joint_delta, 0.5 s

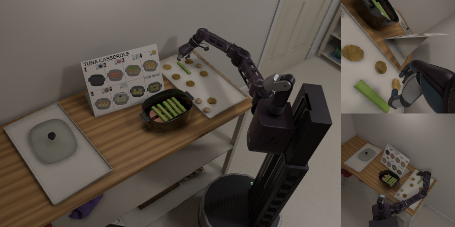R joints 90 76 -78 52 113 -72 -71, 489 -548 87, 17 -15 -97, 77 64 3, 19, tips 14 17 90, 14 62 91, 6 36 62, -8 34 55, -18 33 50. Torso joints 565. Base. Camera 481 1078 1398, 2 -67 -74, -99 -10 6

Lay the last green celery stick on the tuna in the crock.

R460492511426538503400501t500500500i500500500m500500499r500500499l500500500 B500500500
